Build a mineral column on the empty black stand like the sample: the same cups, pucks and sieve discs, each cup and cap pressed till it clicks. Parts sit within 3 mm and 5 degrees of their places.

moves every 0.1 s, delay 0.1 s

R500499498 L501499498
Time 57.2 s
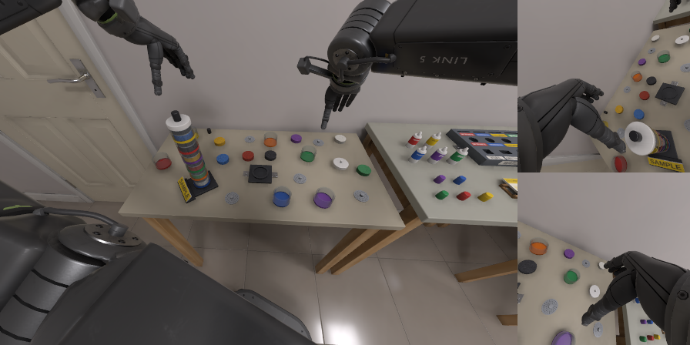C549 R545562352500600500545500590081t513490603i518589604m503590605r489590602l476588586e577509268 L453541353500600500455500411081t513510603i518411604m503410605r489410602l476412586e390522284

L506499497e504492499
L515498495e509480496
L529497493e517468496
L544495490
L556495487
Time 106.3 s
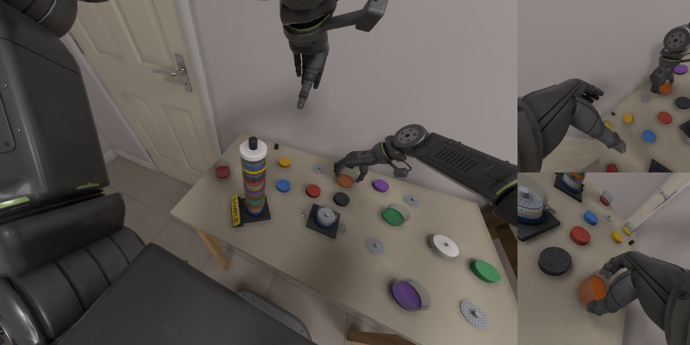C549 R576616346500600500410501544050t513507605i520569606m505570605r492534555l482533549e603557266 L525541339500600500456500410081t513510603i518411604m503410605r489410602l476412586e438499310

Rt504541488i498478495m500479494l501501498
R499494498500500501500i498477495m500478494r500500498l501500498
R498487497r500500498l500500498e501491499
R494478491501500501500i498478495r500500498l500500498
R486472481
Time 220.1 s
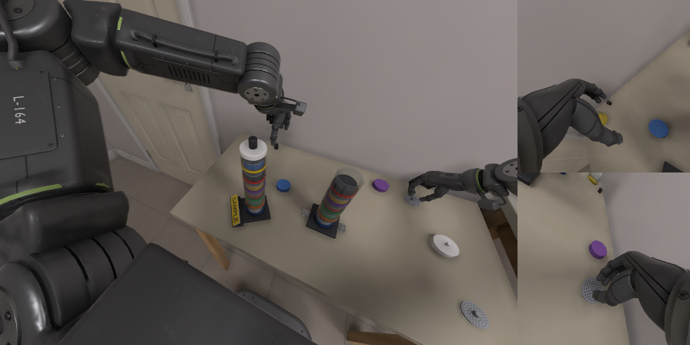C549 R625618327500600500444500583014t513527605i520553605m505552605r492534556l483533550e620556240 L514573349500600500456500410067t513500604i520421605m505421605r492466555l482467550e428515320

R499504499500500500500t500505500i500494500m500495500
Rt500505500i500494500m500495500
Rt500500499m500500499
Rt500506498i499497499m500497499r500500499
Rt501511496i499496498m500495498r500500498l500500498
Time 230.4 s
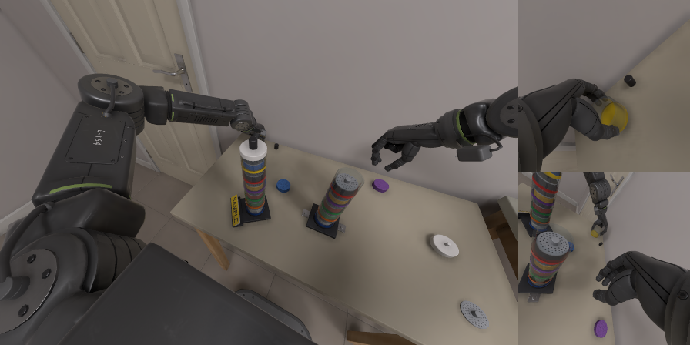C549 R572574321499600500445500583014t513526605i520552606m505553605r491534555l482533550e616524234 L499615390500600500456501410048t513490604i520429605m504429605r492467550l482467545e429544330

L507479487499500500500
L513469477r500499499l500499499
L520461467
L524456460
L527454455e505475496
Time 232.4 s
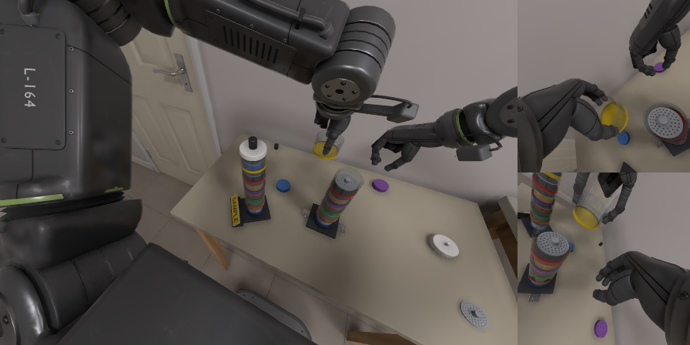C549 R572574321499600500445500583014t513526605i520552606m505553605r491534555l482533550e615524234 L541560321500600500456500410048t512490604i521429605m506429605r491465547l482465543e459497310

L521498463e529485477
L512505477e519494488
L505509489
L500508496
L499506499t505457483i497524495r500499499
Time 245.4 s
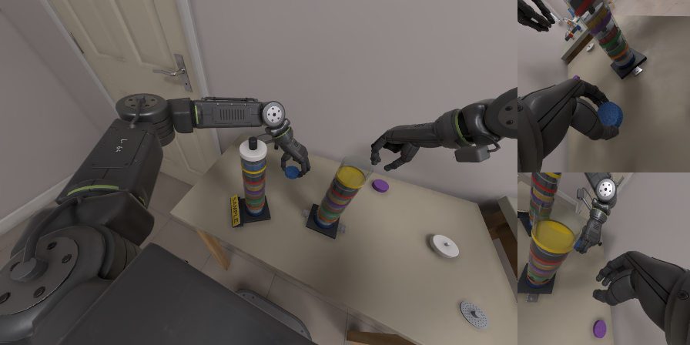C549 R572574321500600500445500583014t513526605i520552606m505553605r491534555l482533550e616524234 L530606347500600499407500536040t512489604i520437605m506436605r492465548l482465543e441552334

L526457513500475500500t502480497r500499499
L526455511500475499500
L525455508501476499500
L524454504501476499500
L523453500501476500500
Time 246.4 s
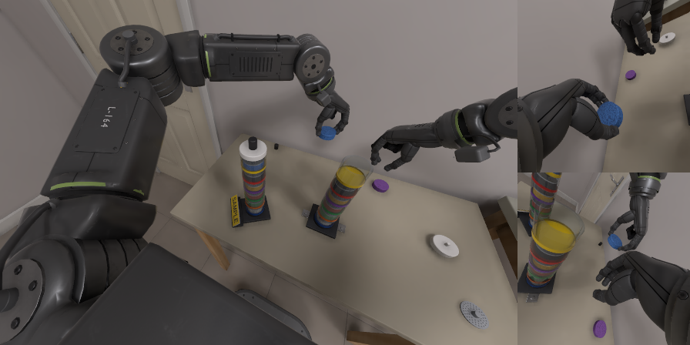C549 R572574321500600500445500583014t513526605i520552606m505553605r491534555l482533550e615524234 L550569350500600499405500468040t513489605i520437605m506436605r492464547l482465543e454523329

L509461467500476500500e513459478
L505466461500476500500e511459475
L502472456500476500500
L498479452500476500500
L495486450500476500500
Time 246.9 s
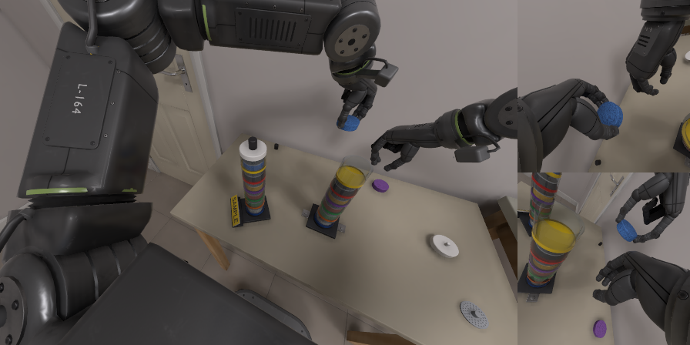C549 R572574321500600500445500583014t513526605i520552606m505553605r491534555l482533550e615524234 L553555336500600499421500439040t513489605i520437605m506436605r492464547l482465543e458507319

L492492449500476500500e511468470
L490497449500475500500
L489500452500477500500
L490503458500480500500
L492505469500485500500
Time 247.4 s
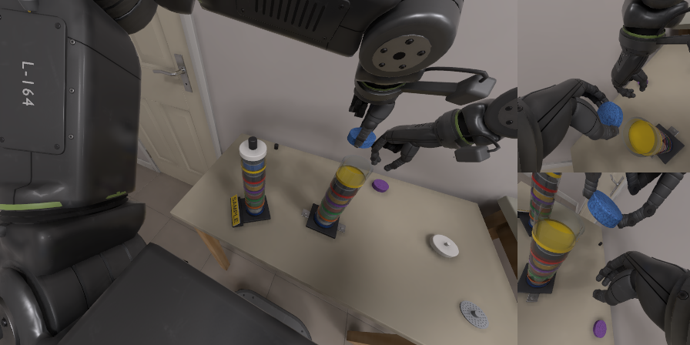C549 R572574321500600500445500583014t513526605i520552606m505553605r491534555l482533550e615524234 L550553316500600500446500416040t513489605i520437605m506436605r492464547l482465543e462495307

L494508481500491500500
L496508490499495500500
L498507496
L498505499
hold
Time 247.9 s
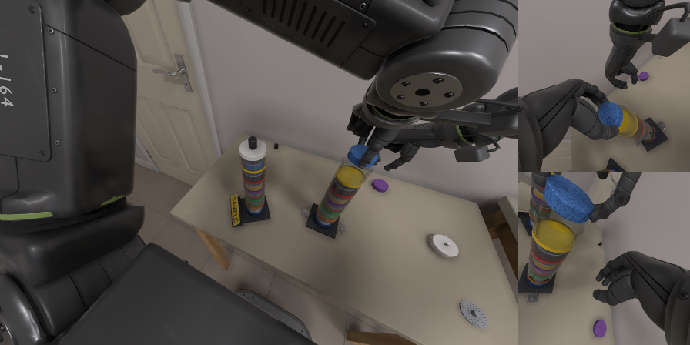C549 R572574321500600500445500583014t513526605i520552606m505553605r491534555l482533550e615524234 L548556310500600500456500410040t513489605i520437605m506436605r492464547l482465543e465493305

hold
hold
L499499499
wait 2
L499501499501500500500
L499504500
L499507500e505499498
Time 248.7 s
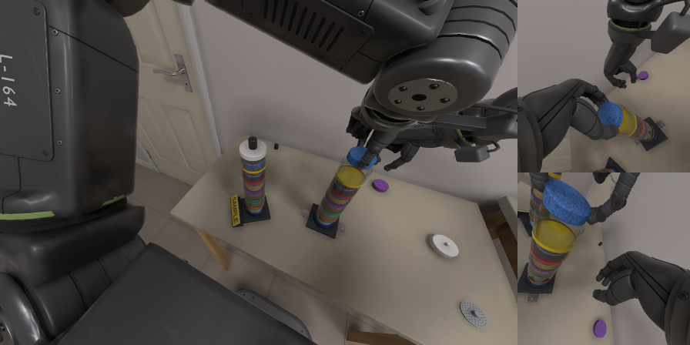C549 R572574321500600500445500583014t513526605i520552606m505553605r491534555l482533550e615524234 L548557310500600500456500410040t513489605i520437605m506436605r492464547l482465543e465493305

L500509500e505500499
L499507499
L499505499
hold
hold
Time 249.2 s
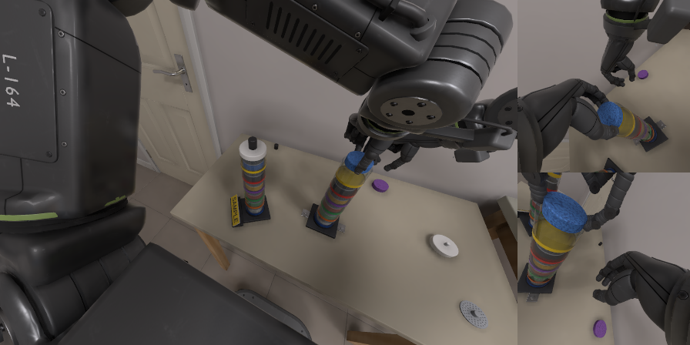C549 R572574321500600500445500583014t513526605i520552606m505553605r491534555l482533550e615524234 L548560310500600500456500410040t513489605i520437605m506436605r492464547l482465543e466493304

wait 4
L498500499
hold
hold
L498499500
hold
hold
hold
Lt501490499i500505499m499505499
L499498499t499500500i500501500m500501500
Lt500501500i500499500m500499500
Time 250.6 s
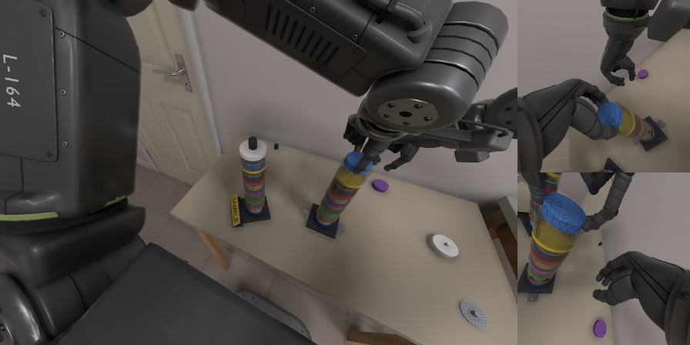C549 R572574321500600500445500583014t513526605i520552606m505553605r491534555l482533550e615524234 L548560310500600500456500410041t513490605i520437605m505436605r492464547l482465543e466493304

Lt500501500i500498500m500498500
Lt500501500i500497500m500497500
Lt500502500i500497500m500497500
Lt500504500i500493500m500494500r500500502l500500501
Lt500503500r500501503l500502504
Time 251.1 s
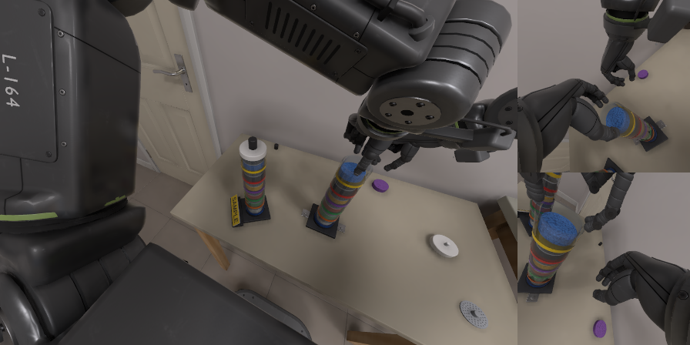C549 R572574321500600500445500583014t513526605i520552606m505553605r491534555l482533550e615524234 L548559310500600500456500410048t512493605i520433605m505432605r492464547l482465543e466493304

Lt500501500r500502504l500501503
Lr500501505l501502503
R501500495500499500500t500495500i499505500m500505500 L495496500m500499500l501501503
R506501489 L489490501r500499503
R513505479499497500500 L477486503r500500502
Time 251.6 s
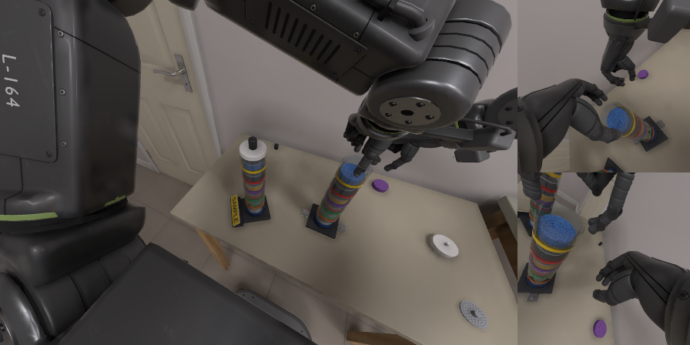C549 R572574320500600500444500583019t513524605i520555606m505556605r491534555l482533550e616524233 L548559310500600500456500410054t512494605i520428605m505428605r492466554l482468548e465493304

R520510469499496500500m500501500 L463486506l500500501
R525517460499494500500e516521461 L448488509l500500501
R529521453500493500500e516525453 L437492511500500501500e436506504
R531524450500492500500 L434495511e433511502
R533526448500492500500 L439499510e438514501
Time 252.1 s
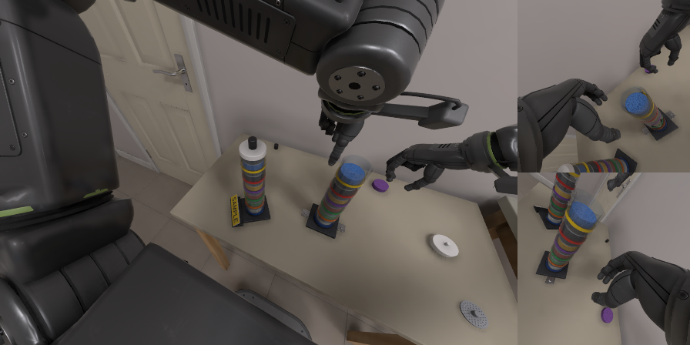C549 R581580307500600500439500579024t512521605i519557606m505558605r491534555l482533550e622533217 L530554313500600500456500410054t512494605i520428605m505427605r492466555l482468550e443494306

R534528447499492500500 L451502507
R534529448499492499500 L465505505
R534529448499492499500 L479505503
R534530448499492499500 L489504501
R534530447499492500500
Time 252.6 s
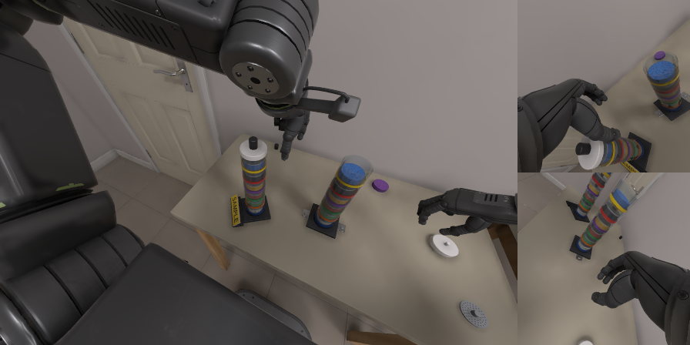C549 R596591286500600500430500572024t512521605i519557606m505558605r491534555l482533550e623547195 L514555316500600500455500410054t512494605i520428605m505427605r492466555l482468550e429499306

R534530448499492500500
R534530448499492500500
R533531449499492500500
R531530452499492500500
R526528459499493499500
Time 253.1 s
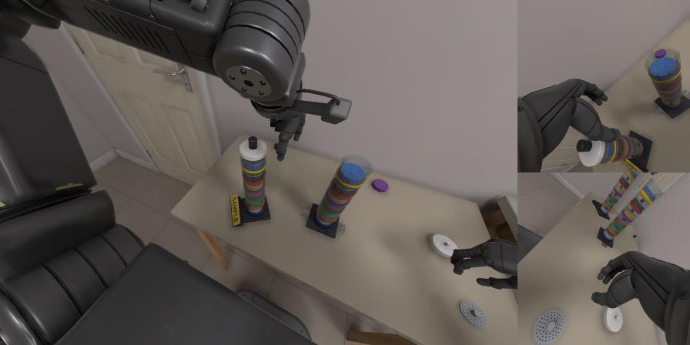C549 R609604265500600500423499564024t512521605i519557606m505558605r491534555l482533550e618558178 L514556316499600500456500410054t512494605i520428605m505427605r492466555l482468550e429500307

R520523469500495499500
R512518479
R507513488
R502509495499499500500
hold
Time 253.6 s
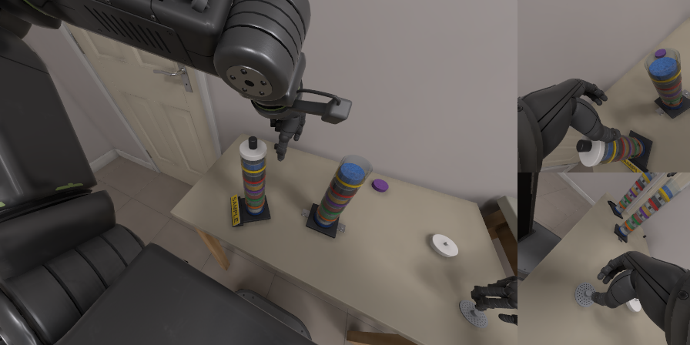C549 R616612255500600500420500559024t512521605i519557606m505558605r491534555l482533550e615560173 L514556316499600500456500410054t512494605i520428605m505427605r492466555l482468550e429500307

hold
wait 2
R499499499
R499501499t500504500i500496500m500497500
R499510499t500506500i500494500m500495500
R499519499501500499500i500494500m500495500
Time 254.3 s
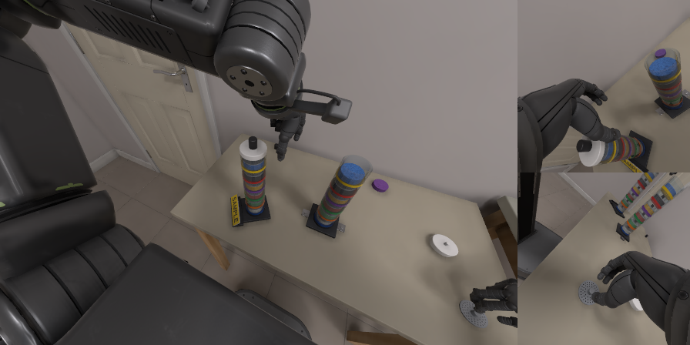C549 R616613255500600500419500559020t513523605i520555606m505556605r491534555l482533550e615560174 L514556316499600500456500410054t512494605i520428605m505427605r492466555l482468550e429499307

R499521500t500505500i500494500m500495500
R499517500t500505500i500494500m500495500
R499510500t500505500i500494500m500495500
Rt500505500i500493500m500494500
R499501499t500504499i500497499m500499499
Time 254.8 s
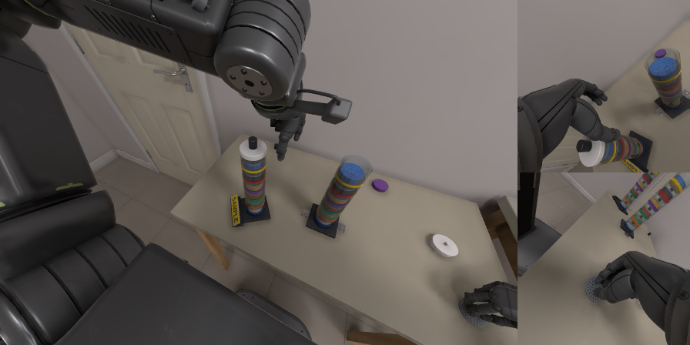C549 R616620255500600500419500559006t513530605i520547606m505549606r491534555l482533550e616560175 L514556316499600500456500410054t512494605i520428605m505427605r492466555l482468550e429499307

Rt501509497i499496498m500497498r500500499l501500499
Rt502514495i498495497m500495497r500500497l501500498
Rt502514494
Rt501513495i499494497l501500498
Rm499494497r500500498l501500498
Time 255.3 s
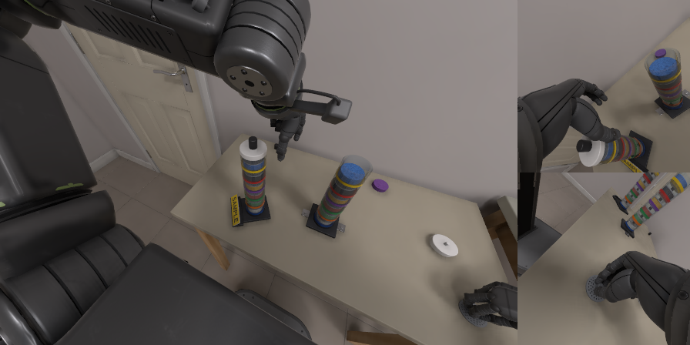C549 R616620255501600501419500559004t513531604i520546605m506549605r491534553l482533548e616560175 L514556316499600500456500410054t512494605i520428605m505427605r492466555l482468550e429499307

Rt501512496r500500498
Rr500500498l500500498
hold
Rr500500498l500500498
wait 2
R498500500r500501498l500501499
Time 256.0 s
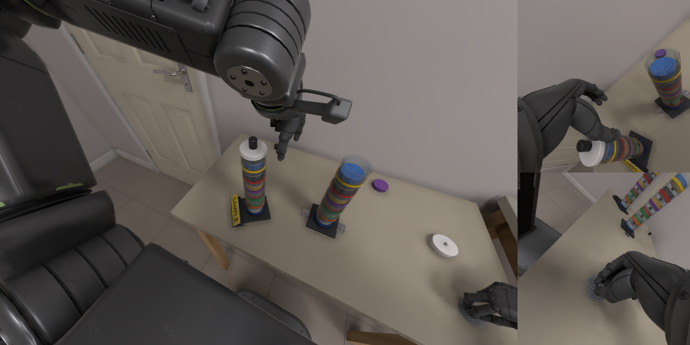C549 R616620255500600500419500559003t513531604i520545605m505549605r492534549l482533544e616560175 L514556316499600500456500410054t512494605i520428605m505427605r492466555l482468550e429499307

hold
hold
R499500500
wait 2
R497491502
R493482505499499501500
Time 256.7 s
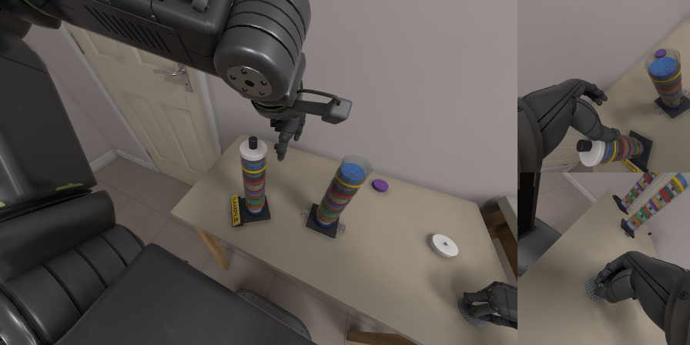C549 R616620255501600500419500559003t513531604i520545605m505549605r492534548l482534543e616560175 L514556316499600500456500410054t512494605i520428605m505427605r492466555l482468550e429499307

R485471512
R476463518499498500500
R468457525500498500500
R462453529500497500500
R459451531500497500500
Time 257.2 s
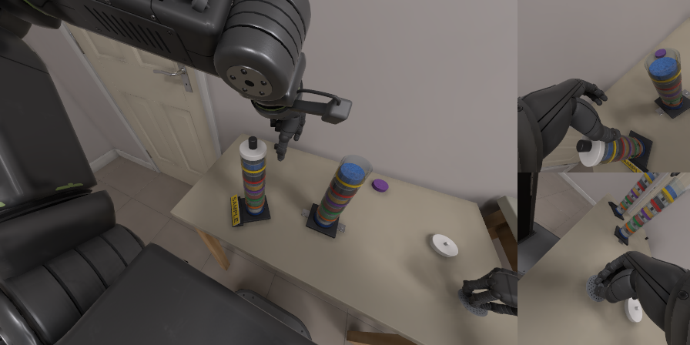C549 R609608261500600499418501557003t513532604i520545605m505549605r492534548l482534543e618557179 L514556316499600500456500410054t512494605i520428605m505427605r492466555l482468550e429499307

R457451532500497500500
R457451532501497500500
R456452532501497501500
R456453533501497501500
R456453533500497501500
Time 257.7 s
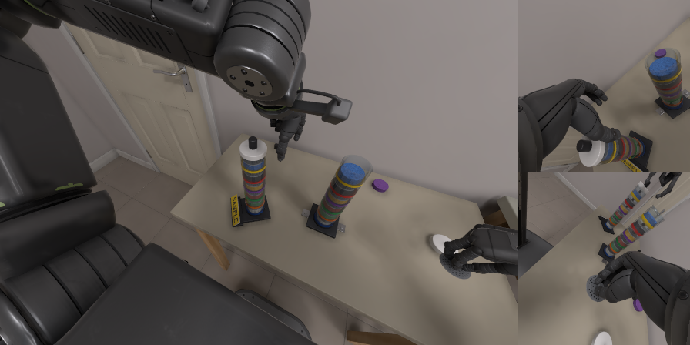C549 R592588274501600500416501554003t513532604i520545605m505549605r492534548l482534543e623548193 L514556316499600500456500410054t512494605i520428605m505427605r492466555l482468550e429499307

R456454534500496500500e504466549
R455454534e499462551
R455455534501497500500e494461552
R454456535501497501500e490462551
R454457535501497501500
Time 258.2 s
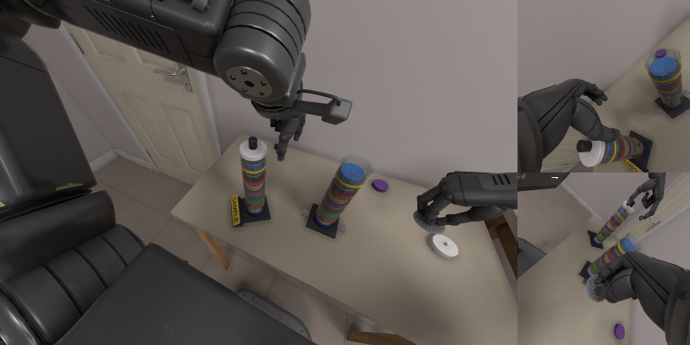C549 R574569289501600499413501550003t513532604i520545605m505549605r492534548l482534543e623534214 L514556316499600500456500410054t512494605i520428605m505427605r492466555l482468550e429499306

R453459536500497501500
R452461537500497500500
R451467537500497500500e474471552
R456480532501497500500e476478545
R464495526e481487535
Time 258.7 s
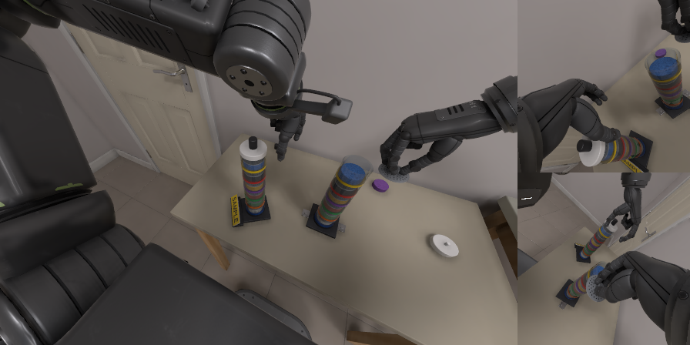C549 R556554304501600499411501546003t513532604i520545605m505549605r492534548l482534543e614521235 L514556316499600500456500410054t512494605i520428605m505427605r492466555l482468550e429499306

R477507516e489496522
R489513508501499501500e496502512
R497511502
R499508500
R500504499
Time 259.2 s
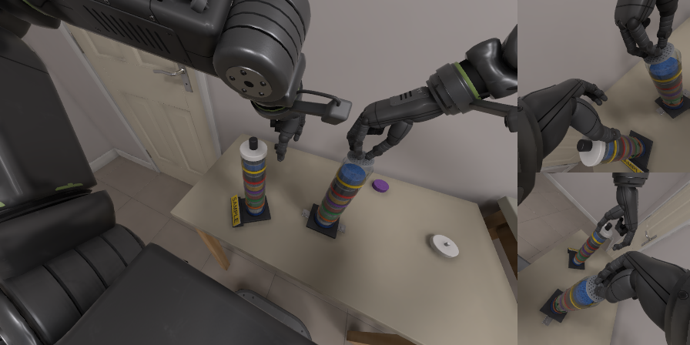C549 R548556310500600500410500544003t513532604i520545605m505549605r492534548l482534543e611520241 L514556316499600500456500410054t512494605i520428605m505427605r492466555l482468550e429499306

hold
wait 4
R500499498
hold
Rt502512495m500493496r500501499l500501500
hold
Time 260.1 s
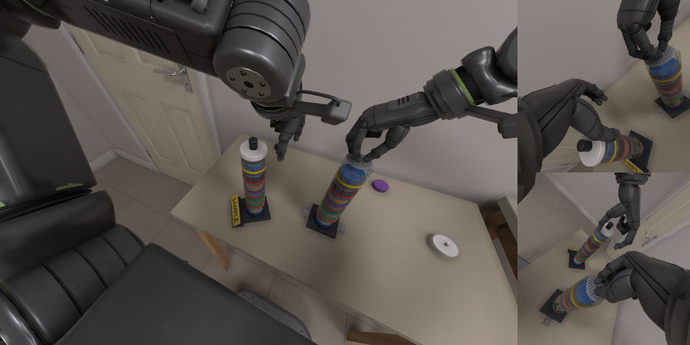C549 R548557309500600500410500544003t513532604i520545605m505549605r492535548l482534543e612521241 L514556316499600500456500410054t512494605i520428605m505427605r492466555l482468550e429499306

hold
R500502498
R500504498
R500507498
R500508498
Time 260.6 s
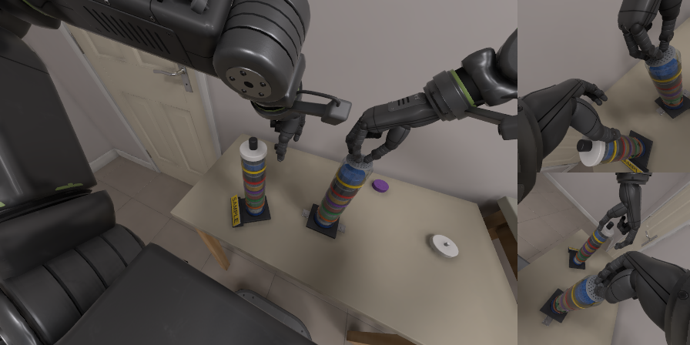C549 R548558309500600500410500544003t513532604i520545605m505548605r492535547l482535543e612521240 L514556316499600500456500410054t512494605i520428605m505427605r492466555l482468550e429499306

R500509499
R500508499
R499507499
R499506499
hold
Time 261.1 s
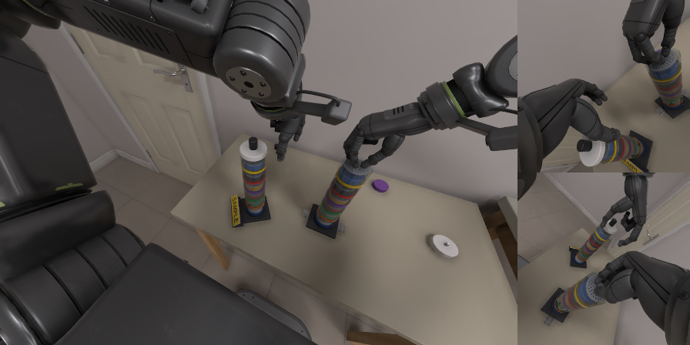C549 R548561309500600500410500544003t514532604i521545605m505548605r492535547l482535543e613523241 L514556316499600500456500410054t512494605i520428605m505427605r492466555l482468550e429499306

hold
R500500499
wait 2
Rt500506498i499497499m500497499
R499498499t499500500i500499500m500499500
Rt500499500i500501500m500501500
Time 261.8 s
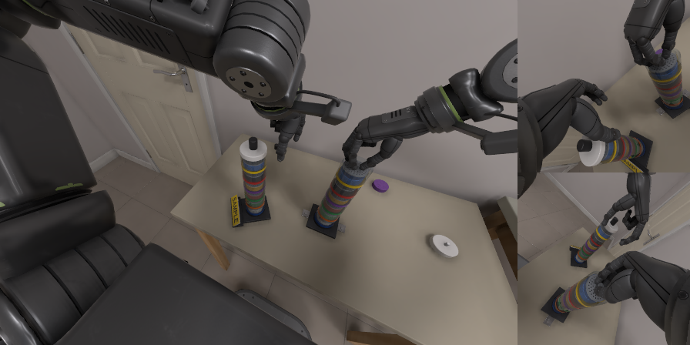C549 R548562309500600500410500544004t513531604i521546605m505549605r492535547l482535543e613523241 L514556316499600500456500410054t512494605i520428605m505427605r492466555l482468550e429499306

R499497499t500499500i500502500m500502500
Rt500498500i500503500m500503500
hold
R500499499i500502500
Rt500499500i500503500r500498502l500499503
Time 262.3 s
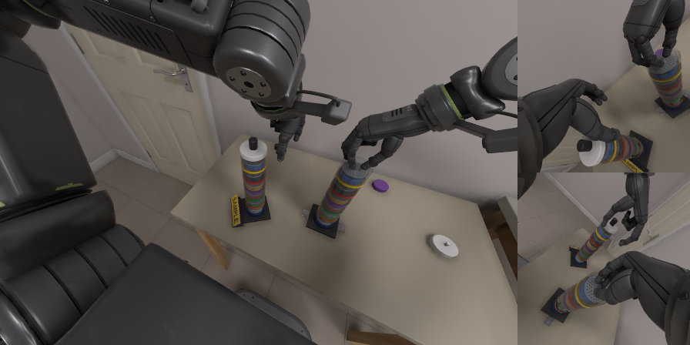C549 R548562309500600500410500544010t513528604i521549605m505552605r492535547l482535543e613523241 L514556316499600500456500410054t512494605i520428605m505427605r492466555l482468550e429499306

Rt500498500r500499505
Ri499502500r500499504l501498503
R501496498t500494500i499506500m500505500l501499504
R503488498t500489500i499511500m500511500r500500502
R513482495500500499500t500485500i500515500m500515500
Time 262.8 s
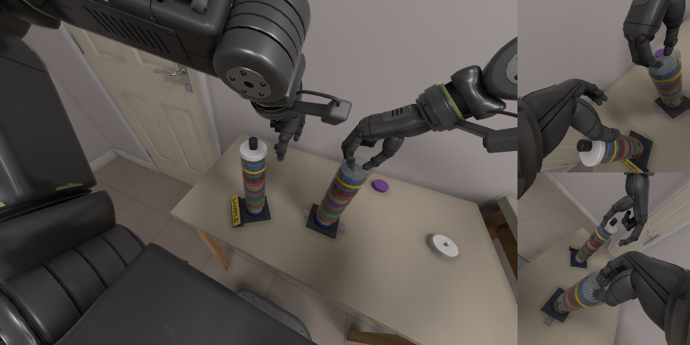C549 R549561309500600500410500544019t513524604i520555605m505555605r492534552l482533548e613522240 L514556316499600500456500410054t512494605i520428605m505427605r492466555l482468550e429499306

R528480491t500483500i500517500m500517500r500500502l500500501e506499483
R544486487t500482500i500517500m500517500r500500502l500500501e512506474
R556497484i500512500e517514468
R561510483r500500502e519521467
R563521483e518525468
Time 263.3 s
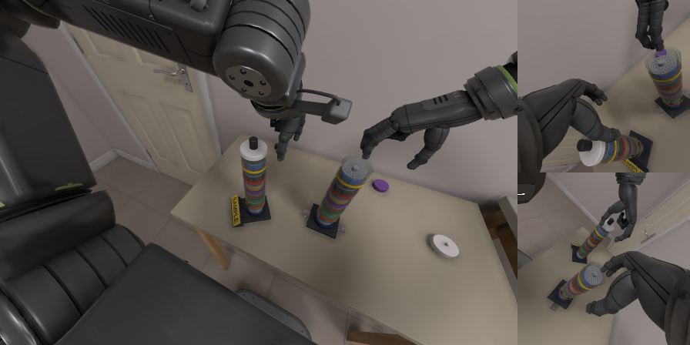C549 R563556305500600500410500544066t513500604i520579605m505579605r492534554l482533550e618525230 L514556316500600500456500410054t512494605i520428605m505427605r492466555l482468550e429499306

R561529484e516527470
R558535484e514528470
R555539484e511526474
R554543485
R552545485
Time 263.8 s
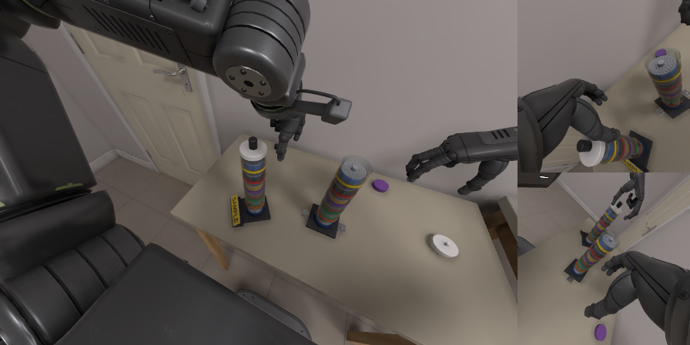C549 R587569299500600500410500544068t513499604i520579605m505579605r492534556l482533550e623536218 L514556316500600500456500410054t512494605i520428605m505427605r492466555l482468550e429499306

R550547486
R548548486
R547549487
R546550487e502516491
R544552487e502516496
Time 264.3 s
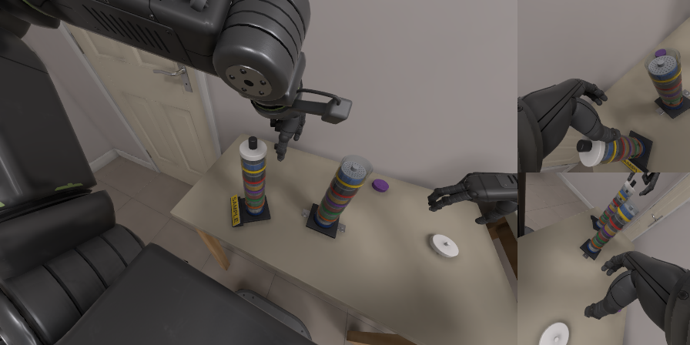C549 R608588294500600500410500544068t513499604i520579605m505579605r492534556l482533550e625546212 L514556316499600500456500410054t512494605i520428605m505427605r492466555l482468550e429499306

R540549488e501513498
R534544490
R525535493
R515526495
R507517497
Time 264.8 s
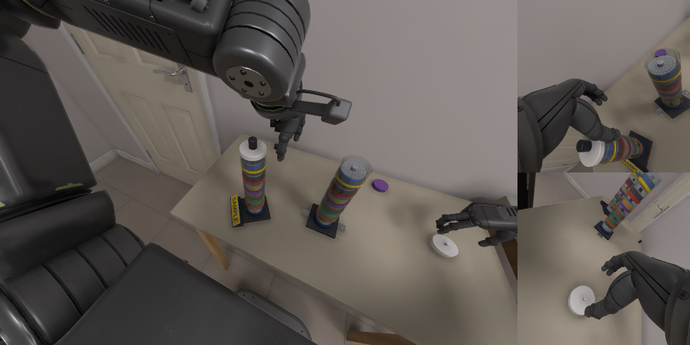C549 R622607290500600500410500544068t513499604i520579605m505579605r492534556l482533550e625551212 L514556316499600500456500410054t512494605i520428605m505427605r492466555l482468550e428499306

R502510499
R500505500
R499502500
hold
hold
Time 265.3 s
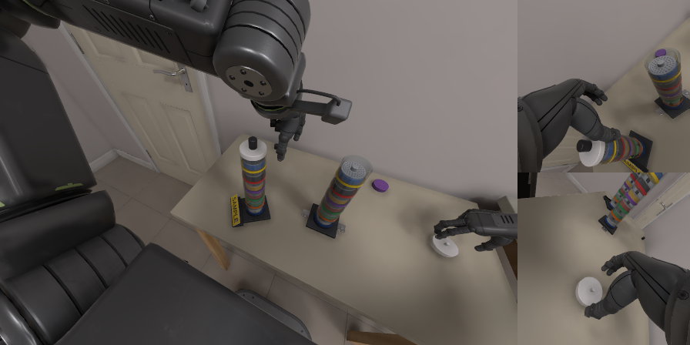C549 R624611289501600500410501544068t513499604i520579605m505579605r492534556l482533550e625552213 L514556316499600500456500410054t512494605i520428605m505427605r492466555l482468550e429499306

hold
hold
hold
R498498500
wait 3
R498513500t500504500i500497500m500497500
R498525501500501501500t500506500i500495500m500495500
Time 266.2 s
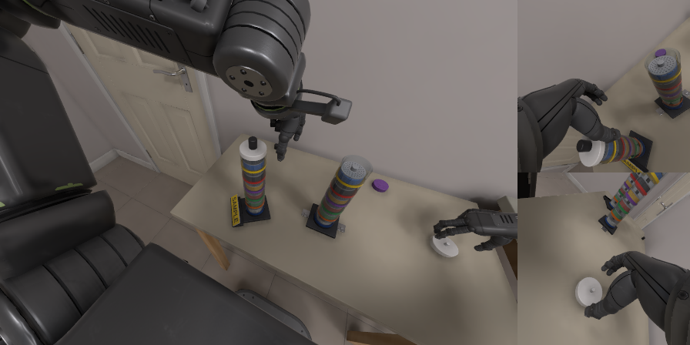C549 R624611290501600500410501544067t513500604i520579605m505579605r492534556l482533550e625552213 L514556316499600500456500410054t512494605i520428605m505427605r492466555l482468550e429499306

R498529501t500506500i500495500m500495500
R498522501t500506500i500495500m500495500
R498512500t500506500i500495500m500495500
Rt500505500i500495500m500495500
R499501499t499500500i500495500m500495500
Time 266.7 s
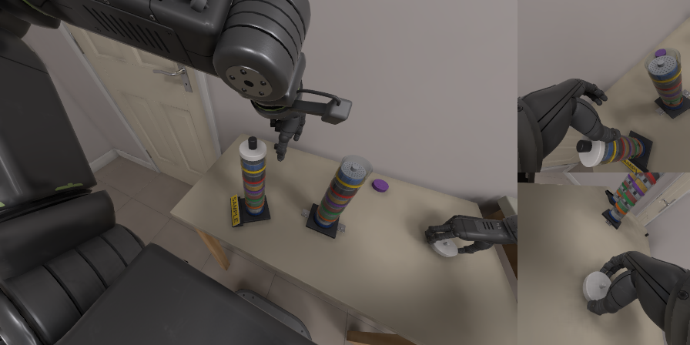C549 R623619290500600500411500545052t513507604i520571605m505571605r492534556l482533550e625555215 L514556316499600500456500410054t512494605i520428605m505427605r492466555l482468550e429499306

Rt500514499i499494500m500494499r500500499l500500499
Rt502531494i499487499m500488497r500500497l500500498
Rt504542487i499481497m500482495l501500498
Rt504540488r500500497l501500498
Rt504541487i498478496m500479495l501501498
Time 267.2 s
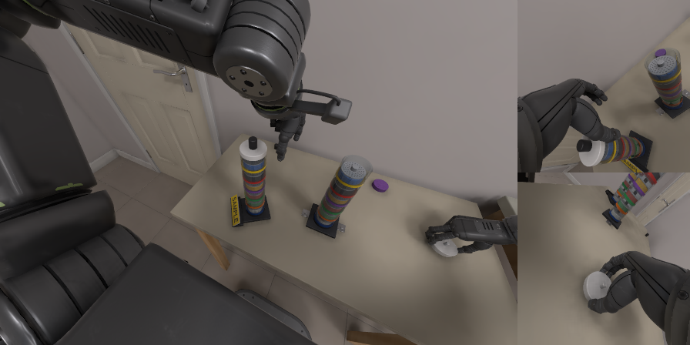C549 R623619290500600500411500545047t513510604i521569605m505570605r492534552l483533547e625555215 L514556316499600500456500410054t512494605i520428605m505427605r492466555l482468550e429499307

Rm500479494r500500498l500500498
Rr500500498l500500498
hold
Rt504541486r500500498l500500498
R498496500
R495487501
R489475502r499501499l500501499e500489496 Le501500500
R479462504501499500500
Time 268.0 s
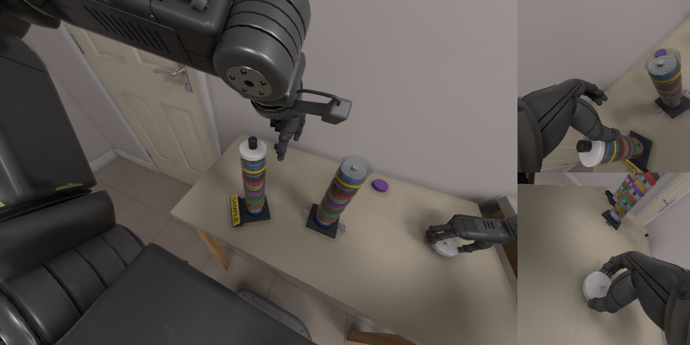C549 R622616290500600500411500545047t513510605i521569605m505570605r492534549l482533544e625554214 L514556316499600500456500410054t512494605i520428605m505427605r492466555l482468550e428499306

R469453506
R461447508
R457444510500500500500r500501499l500501499
R454443511e498479505
R452444511
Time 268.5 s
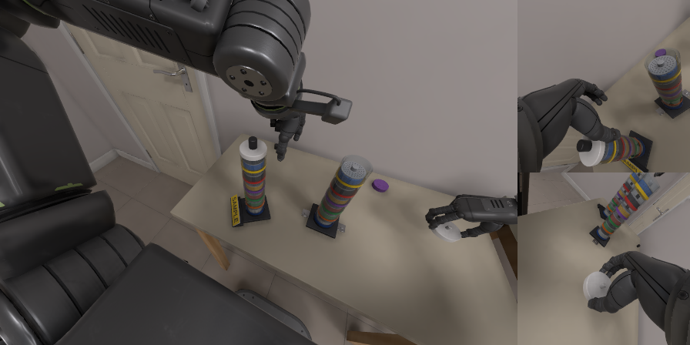C549 R608596294500600500410500544047t513510605i521569605m505570605r491535547l482535543e625547213 L514556316499600500456500410054t512494605i520428605m505427605r492466555l482468550e429499306

R451445511
R450446510
R449447511
R447448511
R446450512e490471525
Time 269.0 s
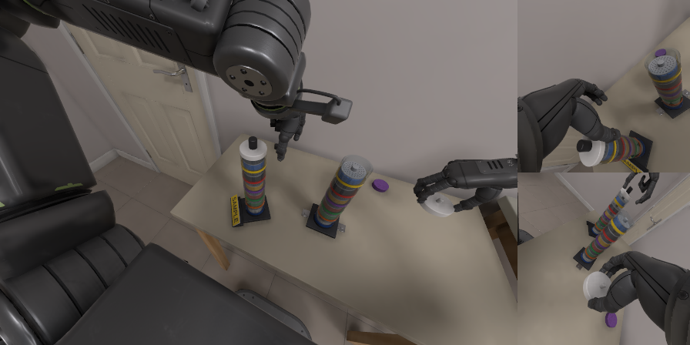C549 R588574299500600500410500544047t513510605i521569605m505570605r491535547l482535543e623538219 L514556316499600500456500410054t512494605i520428605m505427605r492466555l482468550e429499306

R444452512e488469527
R442455513e485468530
R439459513e482470533
R436465514e479470535
R438475514e478474534
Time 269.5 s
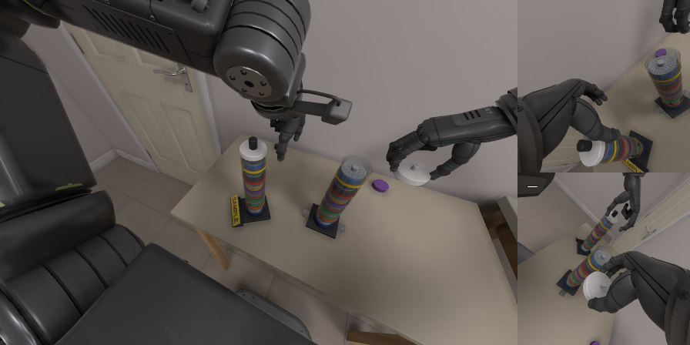C549 R565556304500600500410500544047t513510605i521569605m505570605r491535547l482535543e617525231 L514556316499600500456500410054t512494605i520428605m505427605r492466555l482468550e429499306

R444486512e479479531
R457497509e484487524
R473505506
R487508503
R495508500
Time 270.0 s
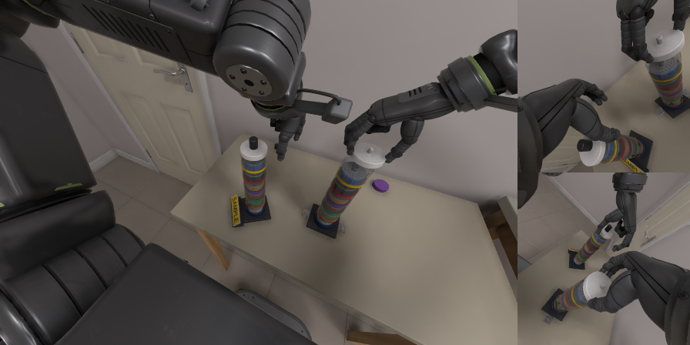C549 R548554308500600500410500544047t513510605i521569605m505570605r491535547l482535543e612519239 L514556316499600500456500410054t512494605i520428605m505427605r492466555l482468550e429499306

hold
R500502499500499500500
hold
R500500499
hold
